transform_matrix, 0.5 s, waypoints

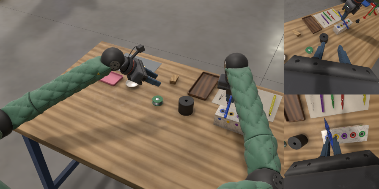R 989 -405 143, 18 -1 -98, -8 -100 0, 11. L 886 -107 257, 41 -67 -62, -85 -53 0, 42. Camera -97 -433 1077, 70 28 -66, 34 -94 -4
right matrix: 0.980 -0.079 0.181 0.989 -0.078 -0.997 -0.012 -0.405 0.181 -0.002 -0.983 0.143; gripper: 0.011
left matrix: 0.328 -0.849 0.414 0.886 -0.527 -0.529 -0.666 -0.107 0.784 0.000 -0.621 0.257; gripper: 0.042

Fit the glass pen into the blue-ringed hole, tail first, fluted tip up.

right matrix: 0.774 0.285 0.566 0.994 0.228 -0.959 0.171 -0.401 0.591 -0.003 -0.807 0.178; gripper: 0.008
left matrix: 0.328 -0.849 0.414 0.886 -0.527 -0.529 -0.666 -0.108 0.784 0.001 -0.621 0.257
